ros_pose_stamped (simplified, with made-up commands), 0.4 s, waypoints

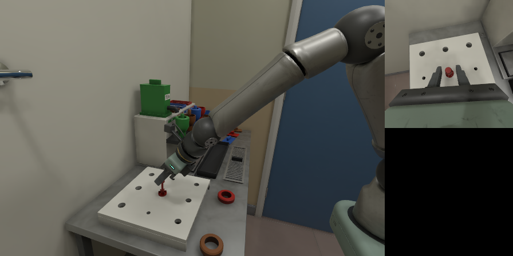R 672 91 103, 61 -6 -79, -10 -99 0, 35. Base. Camera 438 548 437, 28 -91 -31, -95 -31 3
pose: {position: {x: 0.6719, y: 0.0913, z: 0.1027}, orientation: {x: 0.944, y: -0.048, z: 0.325, w: 0.016}}
gripper: {position: 0.0347}
base: {forward: 0.0000, left: 0.0000, turn_left: 0.000}

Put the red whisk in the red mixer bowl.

pose: {position: {x: 0.6719, y: 0.0913, z: 0.1060}, orientation: {x: 0.944, y: -0.047, z: 0.325, w: 0.016}}
gripper: {position: 0.0000}
base: {forward: -0.0002, left: 0.0000, turn_left: 0.000}
